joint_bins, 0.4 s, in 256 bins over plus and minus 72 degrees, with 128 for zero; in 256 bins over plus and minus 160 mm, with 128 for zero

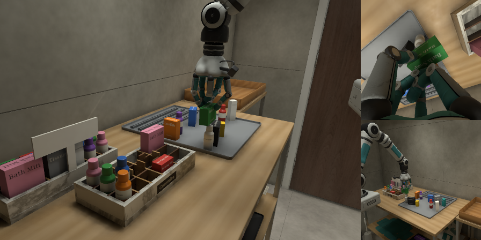R joints 3 24 113 -1 43 5, 545 -25 152, 0 -1 -100, 99 -12 0, 26, tips 0 -24 146, -20 7 92, 11 16 148, -11 16 148, 14 5 119. Torso joints 721. Base. Camera 377 707 354, 32 -89 -32, -94 -35 5

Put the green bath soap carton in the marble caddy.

108 135 117 129 132 152 18 128 128 128 128 128 128 128 128 128 128 128 128 128 128 128 128 128 128 128
